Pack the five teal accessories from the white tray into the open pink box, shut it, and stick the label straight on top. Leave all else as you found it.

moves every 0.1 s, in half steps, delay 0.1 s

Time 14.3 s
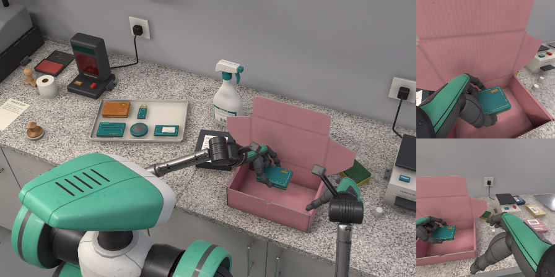C546 R562764455464582544576499565096t515488623i521606624m504606625r487607622l472604602e548787360 L533793497552582475457499410041t516491624i515415625m506455563r490457556l478458551e418790489

L513550496
L518558496
L519562494
L517562493502500501500e500506496
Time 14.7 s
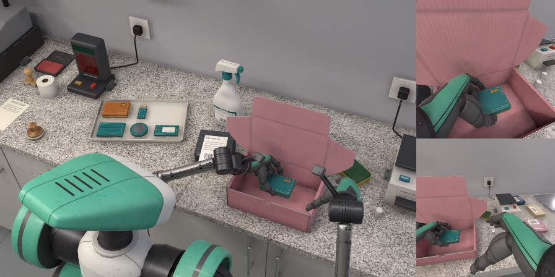C546 R561764455464582544576499565096t515488623i521606624m504606625r487607622l472604602e548787360 L536804496552582474457499410041t516491624i515415625m506455563r490457556l478458551e419794486

L514552491e499494506
L509540496e501496503
L506528497e502504496
L506518497e503504495
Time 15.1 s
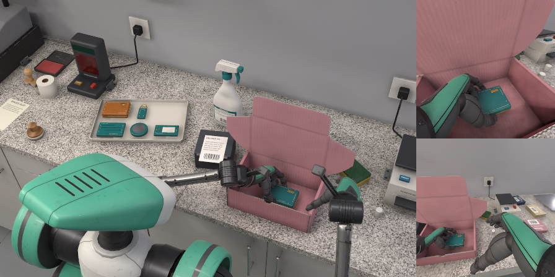C546 R561764455464582544576499565096t515488623i521606624m504606625r487607622l472604602e548787360 L539815495551582475457499410041t516491624i515415625m506455563r490457556l478458551e419794486

hold
L500502500t500487499
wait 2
Lt500493500i500507500
Lt500499500i500499500
Lt500501500
Lt500501500i500499500
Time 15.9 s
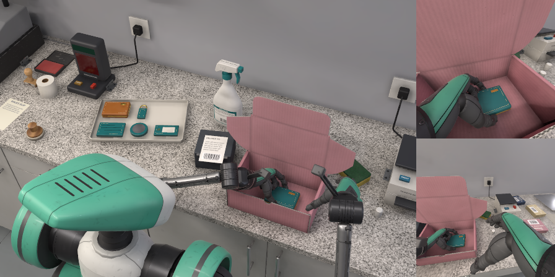C546 R561764455464582544576499565096t515488623i521606624m504606625r487607622l472604602e548787360 L539817494551582475457500410044t516493624i515414625m506455563r490457556l478458551e419795485

L500502500t500502500i500499500
Lt500502500i500498500
Lt500507500i500492500m500501504r500502504l500501503
Lt499507500i500493500m500502507r500502505
Lt499504500i500496500m500502507r500502509l501502506
Lm500500506r500501508
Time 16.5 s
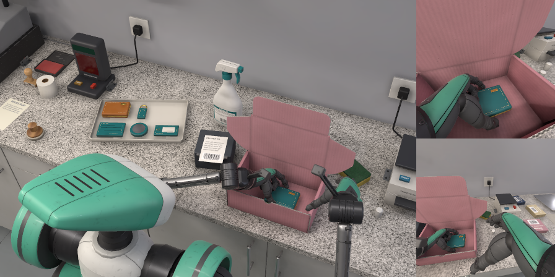C546 R561764455464582544576499565096t515488623i521606624m504606625r487607622l472604602e548787360 L539817494551582475457500410054t515501624i515406625m506457568r490459559l478459554e419795485

Lt500499500m500499504r500500508l500500503
Lm500499503r500500507l500500502
Lr500499505l500500502
Lm500500501
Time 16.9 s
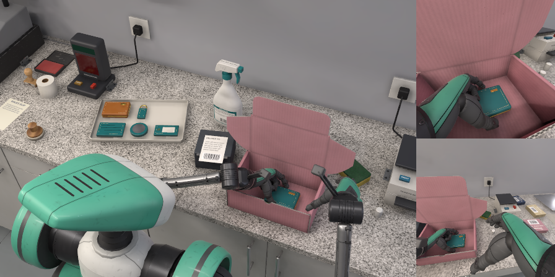C546 R561764455464582544576499565096t515488623i521606624m504606625r487607622l472604602e548787360 L539817494551582475457500410054t515500624i515406625m506456573r490461569l478460558e419795485

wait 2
L496490503
L493472505r501499500
L485446508498500499500r500499498
L476420508r500500496
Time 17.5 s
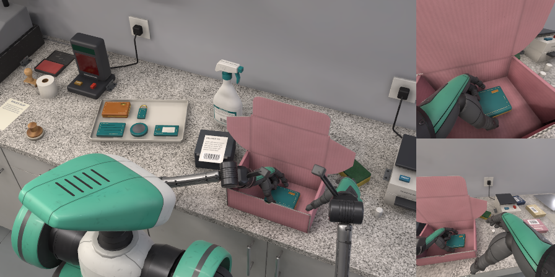C546 R562765455464582544576499565096t515488623i521606624m504606625r487607622l472604602e548787360 L539814495551582475457500410054t515500624i515406625m506456574r490459570l478460559e419794486

L467404503500498500500
L463400494500496500500e489466526
L447416497500496500500
L426440516500494500500
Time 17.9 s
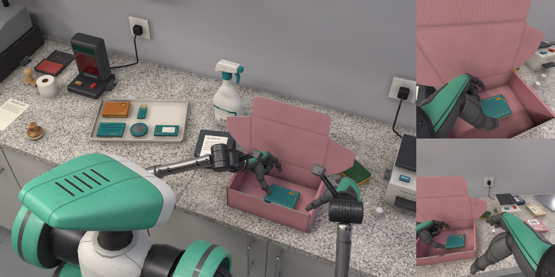C546 R561764455464582544576499565096t515488623i521606624m504606625r487607622l472604602e548787360 L532796495552582476459499409054t515500624i515406625m506456574r490459567l478460559e417789491

L410464534499494502500
L404484545499494502500
L403494551500494500500e414510518
L404500554498494499500e411508515
